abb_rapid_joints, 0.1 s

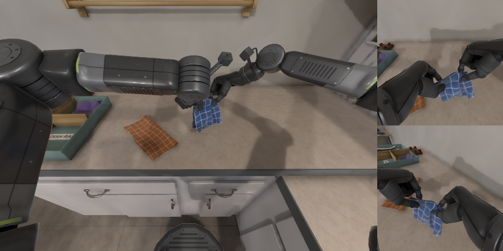R joints 113 43 -104 88 126 -50 12, 521 -97 155, -27 41 -87, 84 54 0, 0, tips 16 40 124, 16 55 125, 7 45 62, -10 43 56, -22 42 50. L joints 114 16 -94 107 67 -88 133, 481 -38 155, 23 -37 -90, -84 -54 0, 0, tips 17 -40 124, 16 -56 125, 7 -45 63, -10 -43 56, -22 -42 51. Torso joints 306. Base. Head 0 42. Camera 92 -1 435, 72 0 -69, 0 -100 0
T_ROB_R: MoveAbsJ [112.9,43.4,-103.8,87.8,126.4,-50.3,12.2], vmax, fine, tool0;
T_ROB_R: g_MoveTo 0.0;
T_ROB_R: Set_thumb [16.2,39.8,123.7];
T_ROB_R: Set_index [16.3,55.5,124.8];
T_ROB_R: Set_middle [6.9,44.8,62.4];
T_ROB_R: Set_ring [-10.2,42.8,55.9];
T_ROB_R: Set_little [-22.1,42.4,50.5];
T_ROB_L: MoveAbsJ [113.9,15.7,-94.2,106.7,66.9,-88.2,133.1], vmax, fine, tool0;
T_ROB_L: g_MoveTo 0.0;
T_ROB_L: Set_thumb [16.5,-40.1,123.6];
T_ROB_L: Set_index [16.5,-56.0,125.0];
T_ROB_L: Set_middle [6.8,-44.9,62.7];
T_ROB_L: Set_ring [-9.8,-43.0,55.7];
T_ROB_L: Set_little [-22.0,-41.9,51.0];
Set_torso [305.9];
Set_base [0.0,0.0,0.0];
Set_head [0.1,42.0];

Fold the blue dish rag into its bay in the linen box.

T_ROB_R: MoveAbsJ [117.5,43.1,-107.5,91.8,121.9,-46.5,23.4], vmax, fine, tool0;
T_ROB_R: Set_thumb [16.2,47.8,120.8];
T_ROB_R: Set_index [17.3,49.1,122.4];
T_ROB_R: Set_middle [6.9,44.9,62.5];
T_ROB_R: Set_ring [-10.6,42.2,56.7];
T_ROB_R: Set_little [-21.6,42.0,50.8];
T_ROB_L: MoveAbsJ [114.2,20.4,-93.2,107.9,67.5,-83.6,125.1], vmax, fine, tool0;
T_ROB_L: Set_thumb [16.4,-46.3,121.3];
T_ROB_L: Set_index [17.5,-48.0,122.0];
T_ROB_L: Set_middle [6.7,-44.9,62.7];
T_ROB_L: Set_ring [-10.1,-42.6,56.1];
T_ROB_L: Set_little [-21.6,-41.9,51.2];
Set_base [0.0,0.2,0.0];
